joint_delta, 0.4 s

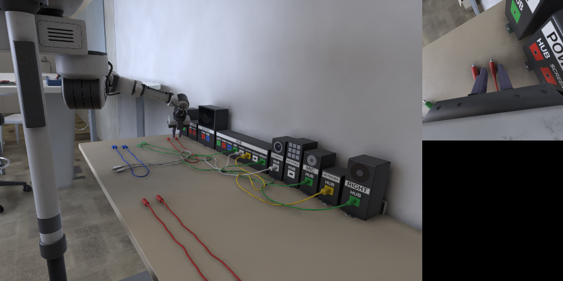R joints -74 94 107 81 -65 -72 -91, 747 445 30, 12 48 -87, 97 -25 0, 24. Torso joints 610. Base. Camera 120 -846 380, 53 81 -25, 84 -54 4

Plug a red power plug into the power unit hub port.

R504493513492506515496500 B500500500
